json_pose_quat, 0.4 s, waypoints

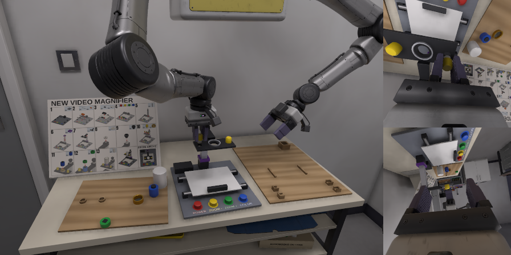R -35 -195 231, -4 71 -70, -100 -4 2, 76. L -20 73 229, 1 0 -100, 2 100 0, 20. Base. Camera -713 288 584, 88 -24 -41, -25 -97 1
{"right": {"position": [-0.035, -0.195, 0.231], "rotation": [0.261, -0.661, 0.643, 0.285], "gripper": 0.076}, "left": {"position": [-0.020, 0.073, 0.229], "rotation": [0.007, 0.010, 1.000, 0.000], "gripper": 0.020}, "base": [0.000, 0.000, 0.000]}

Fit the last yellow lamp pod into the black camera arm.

{"right": {"rotation": [0.261, -0.660, 0.644, 0.284]}, "left": {"position": [-0.021, 0.073, 0.211], "rotation": [0.010, 0.010, 1.000, 0.002], "gripper": 0.015}}
